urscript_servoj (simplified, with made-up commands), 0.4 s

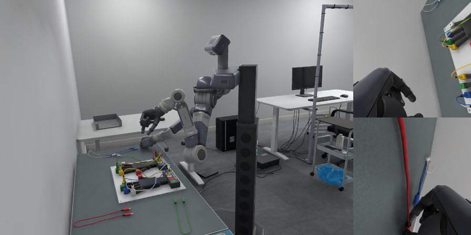R joints 19 48 -99 65 -24 -47 32, 627 -62 770, 67 -49 -55, 60 80 3, 7, tips 14 31 124, 15 62 125, 7 44 74, -10 40 66, -22 39 60. L joints 84 39 -27 136 45 -111 -47, 320 448 1075, 20 61 -76, -95 31 0, 11, tips 15 -28 125, 15 -65 125, 6 -44 74, -10 -41 66, -21 -39 60. Torso joints 580. Base. Camera -264 1507 1451, 36 -90 -25, -93 -36 -4
right: servoj([0.3302, 0.8377, -1.7301, 1.1276, -0.4129, -0.8140, 0.5599])
right: rq_move(237)
right: set_thumb([0.014, 0.031, 0.124])
right: set_index([0.015, 0.062, 0.125])
right: set_middle([0.007, 0.044, 0.074])
right: set_ring([-0.010, 0.040, 0.066])
right: set_little([-0.022, 0.039, 0.060])
left: servoj([1.4705, 0.6832, -0.4652, 2.3775, 0.7886, -1.9338, -0.8170])
left: rq_move(225)
left: set_thumb([0.015, -0.028, 0.125])
left: set_index([0.015, -0.065, 0.125])
left: set_middle([0.006, -0.044, 0.074])
left: set_ring([-0.010, -0.041, 0.066])
left: set_little([-0.021, -0.039, 0.060])
set_torso([0.580])
set_base([0.000, 0.000, 0.0000])

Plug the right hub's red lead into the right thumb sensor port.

right: servoj([0.3255, 0.8329, -1.7309, 1.1121, -0.4147, -0.8051, 0.5694])
right: rq_move(249)
right: set_thumb([0.015, 0.035, 0.125])
right: set_index([0.015, 0.060, 0.126])
right: set_little([-0.021, 0.039, 0.060])
left: servoj([1.4661, 0.6859, -0.4693, 2.3749, 0.7835, -1.9329, -0.8137])
left: rq_move(224)
left: set_ring([-0.010, -0.041, 0.065])
left: set_little([-0.021, -0.039, 0.059])
set_base([0.000, 0.000, 0.0001])
